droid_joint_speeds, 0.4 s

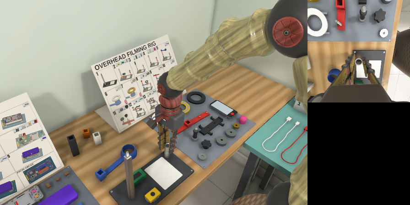R joints 3 -4 33 110 0 41 83, 464 -21 63, 0 0 -100, -100 -5 0, 23. Torso joints 63. Base. Camera 32 440 795, 57 -52 -64, -67 -74 0

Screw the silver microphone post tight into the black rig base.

[0.00, 0.01, 0.00, 0.00, 0.00, 0.00, 2.07, 0.90, 0.000, 0.000, 0.000, 0.000]
